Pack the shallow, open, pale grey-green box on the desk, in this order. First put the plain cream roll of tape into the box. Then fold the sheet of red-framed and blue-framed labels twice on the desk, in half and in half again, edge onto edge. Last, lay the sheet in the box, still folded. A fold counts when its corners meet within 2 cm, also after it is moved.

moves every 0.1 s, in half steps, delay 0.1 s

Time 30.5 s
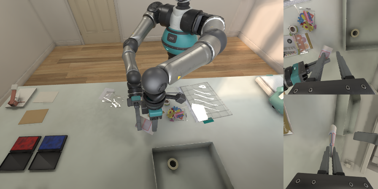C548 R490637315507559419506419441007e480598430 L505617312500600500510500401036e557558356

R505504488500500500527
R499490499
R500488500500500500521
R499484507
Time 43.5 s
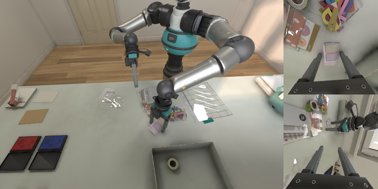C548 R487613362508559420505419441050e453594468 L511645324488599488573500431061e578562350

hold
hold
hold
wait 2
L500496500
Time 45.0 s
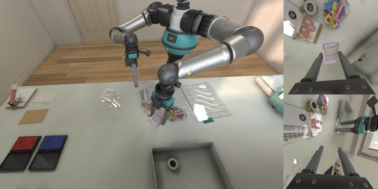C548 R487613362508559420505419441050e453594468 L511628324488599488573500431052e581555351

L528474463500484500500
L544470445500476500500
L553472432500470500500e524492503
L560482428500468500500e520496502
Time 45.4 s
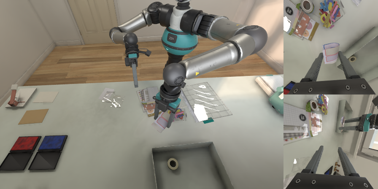C548 R487613362508559420505419441050e453594468 L515624319489599487578500437052e584555351

L562492426500468500500e514504499
L561498423499468499500e507512498
L561500423499466499500e499510499
L563502425499466499500e489510498
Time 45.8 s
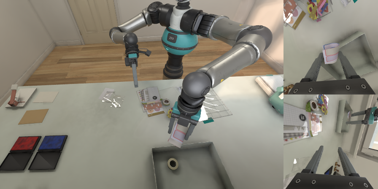C548 R487613362508559419505419441050e453594468 L530621300493599484592501461052e587555351

L562502426499468499500
L556516432499470499500
L545532441499474501500
L528554463499484501500
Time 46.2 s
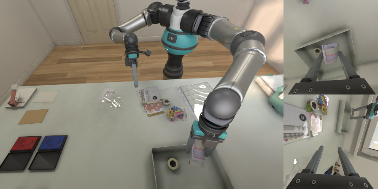C548 R487613362508559420505419441050e453594468 L543622285497599483599500485052e583559350

L512570484
L503572497499498499500
L500564500
L500548500
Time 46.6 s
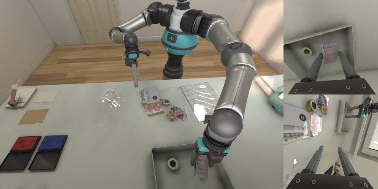C548 R487613362508559420505419441050e453594468 L547636280498599483600500492052e579568350

L499532499500500500508
L500516500
L500506500
hold
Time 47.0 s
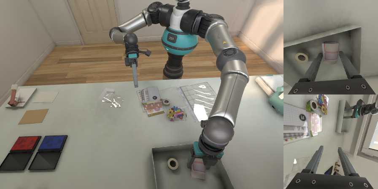C548 R487613362508559420505419441050e453594468 L547644280499599483600500492060e577573350

L500500500500500500506
hold
hold
hold
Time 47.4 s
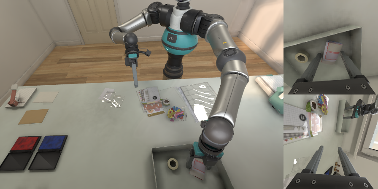C548 R487613362508559420505419441050e453594468 L547644280499599483600500492066e577573350

hold
L500474500
L500448500
L500430500e510458504
L500424503500500500503e511456502
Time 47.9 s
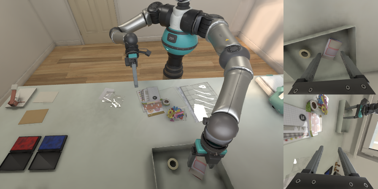C548 R487613362508559420505419441050e453594468 L547637280499598483600500492066e578570350

L504420514e530448506
L509424529500500500507
L514440553
L518458570500500500504e591478513
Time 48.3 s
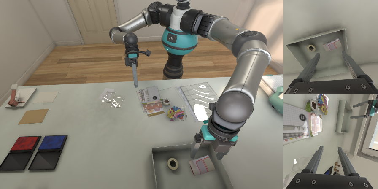C548 R487613362508559419505419441050e453594468 L548620284498598482600500492076e585559350

L517470567
L514478553
L507488531
L503496511
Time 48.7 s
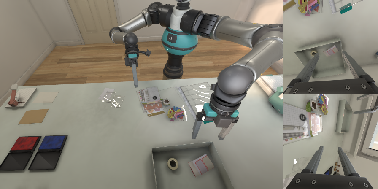C548 R487613362508559420505419441050e453594468 L552613297498598482600500492080e602555353

hold
hold
hold
hold
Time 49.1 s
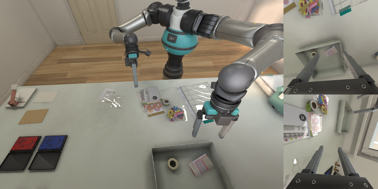C548 R487613362508559420505419441050e453594468 L552613298498598482600500492080e603555354

hold
hold
hold
hold
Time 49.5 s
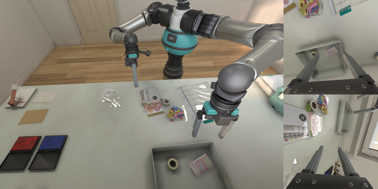C548 R487613362508559420505419441050e453594468 L552613298498598482600500492080e603555354

done
